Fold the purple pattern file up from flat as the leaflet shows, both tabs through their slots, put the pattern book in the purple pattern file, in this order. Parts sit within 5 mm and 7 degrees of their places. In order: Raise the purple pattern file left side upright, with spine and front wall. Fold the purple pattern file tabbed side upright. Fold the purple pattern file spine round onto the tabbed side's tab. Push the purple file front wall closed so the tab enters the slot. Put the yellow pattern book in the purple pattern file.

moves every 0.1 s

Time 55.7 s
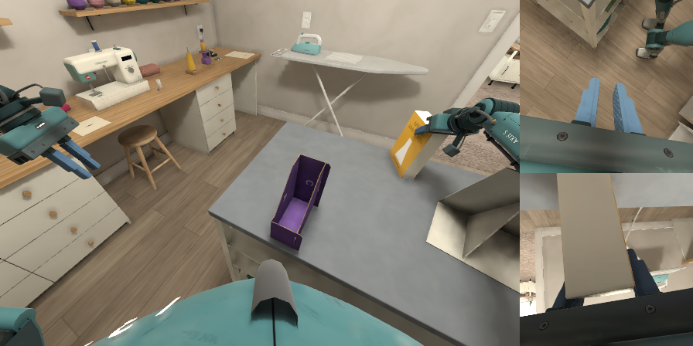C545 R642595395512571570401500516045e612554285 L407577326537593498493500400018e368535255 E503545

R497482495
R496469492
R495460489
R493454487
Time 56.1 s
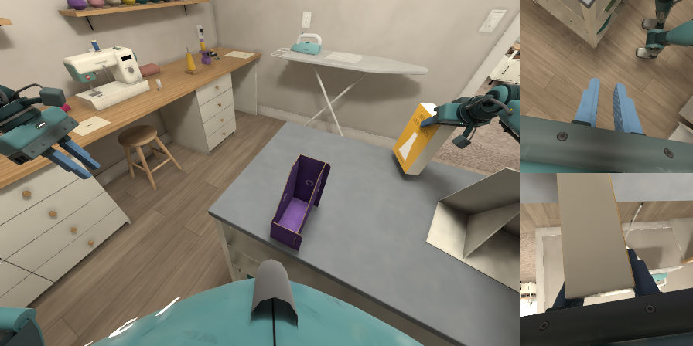C545 R640587392511571569401500516045e617550280 L407577326537593497493500400018e368535255 E503545

R492451486
R488450484
R482453482501501500500
R473460480501502500500
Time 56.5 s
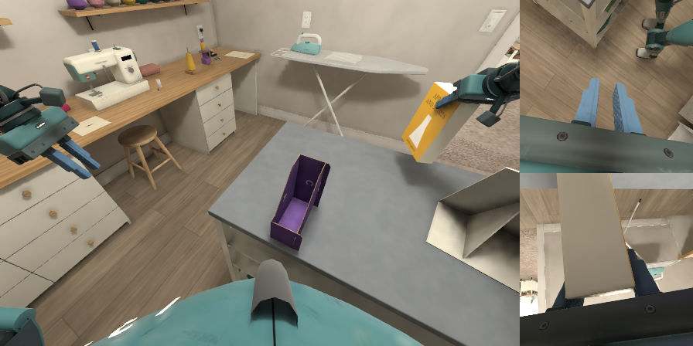C545 R635564384512572569402500517045e623543274 L407577326537593497493500400018e368535255 E503545

R466469478502503500500
R460477478501503500500
R456482477501504500500
R454486478501504500500e504493494
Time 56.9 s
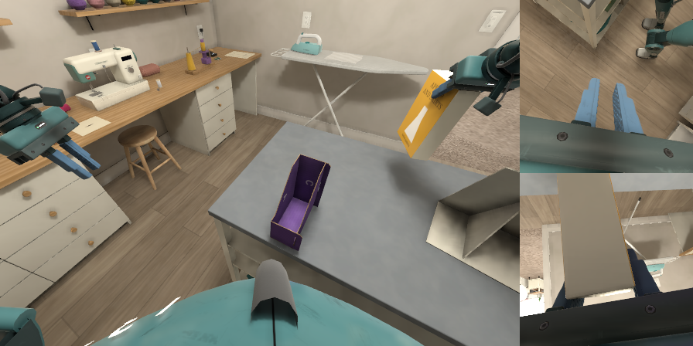C545 R620555376515571568402500522045e626541268 L407577326537593497493500400018e368535255 E503545

R454489478501504500500e501494497
R454489478501504500500
R453489478501504500500
R454489478500504500500
